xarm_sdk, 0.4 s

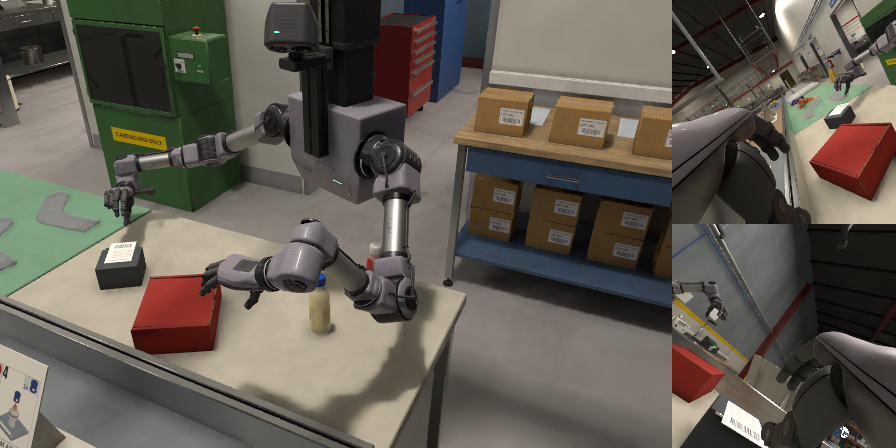R 459 -528 138, 47 70 -54, 31 45 84, 46, tips 15 16 124, 23 77 125, 5 77 125, -11 40 66, -27 38 59. L 534 226 287, 8 -44 -89, -34 83 -44, 66, tips 15 -6 124, 24 -87 126, 5 -87 125, -14 -87 122, -36 -87 109. Base. Camera 1007 1059 966, -59 -64 -49, -73 68 -1
right.set_servo_cartesian([458.6, -527.6, 138.0, 123.0, -0.3, 146.0])
right.set_gripper_position(408)
right.move_thumb(15.5, 16.1, 124.1)
right.move_index(23.2, 77.2, 125.5)
right.move_middle(5.0, 77.1, 125.4)
right.move_ring(-11.3, 39.6, 66.0)
right.move_little(-27.1, 37.7, 59.5)
left.set_servo_cartesian([534.0, 225.6, 287.1, -153.5, -4.9, -160.0])
left.set_gripper_position(585)
left.move_thumb(15.0, -6.1, 124.3)
left.move_index(24.1, -87.0, 125.8)
left.move_middle(5.0, -87.3, 125.2)
left.move_ring(-14.4, -87.5, 121.6)
left.move_little(-36.5, -87.0, 109.4)
base.move(0.0, 0.0, 0.0)

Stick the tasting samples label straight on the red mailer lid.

right.set_servo_cartesian([460.9, -526.1, 107.3, 123.0, -0.3, 146.0])
right.set_gripper_position(407)
right.move_thumb(15.4, 16.2, 124.1)
right.move_index(23.3, 76.7, 125.6)
right.move_middle(5.0, 77.7, 125.4)
right.move_ring(-11.4, 39.5, 66.0)
right.move_little(-27.0, 37.5, 60.1)
left.set_servo_cartesian([534.0, 225.5, 286.8, -153.5, -4.9, -160.0])
left.set_gripper_position(584)
left.move_thumb(15.3, -7.0, 124.4)
left.move_index(23.9, -87.2, 125.8)
left.move_middle(5.0, -86.8, 125.4)
left.move_ring(-14.2, -86.9, 121.6)
left.move_little(-36.8, -87.8, 109.4)
base.move(0.0, 0.1, 0.0)
